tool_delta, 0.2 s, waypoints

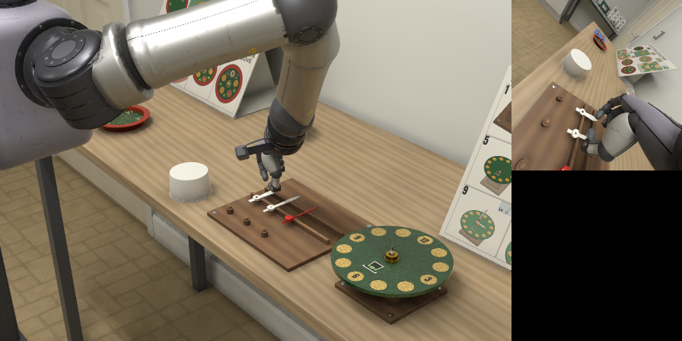R -3 687 1242, 0 100 1, -28 -1 96, 11, tips 14 23 90, 15 56 92, 5 36 62, -8 34 55. Base. Camera 747, -2 47 88, 100 4 0

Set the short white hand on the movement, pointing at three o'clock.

R512532523498501467499t500499500i500501500m500500500r500500500 B500500500
